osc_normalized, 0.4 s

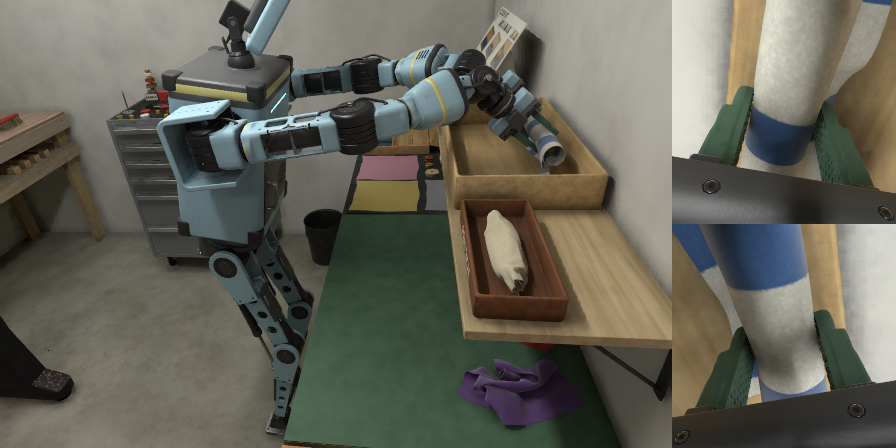R 777 -111 411, 78 -3 -63, 63 -2 78, 44. L 776 46 415, 78 -2 -63, -63 3 -78, 44. Base. Camera 457 -1188 833, -15 84 -52, 99 13 -8

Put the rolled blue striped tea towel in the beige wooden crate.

[-0.016, 0.000, -0.042, 0.005, 0.024, -0.004, 0.39, -0.012, 0.000, -0.042, 0.001, 0.032, -0.010, 0.38, 0.000, 0.000, 0.000]
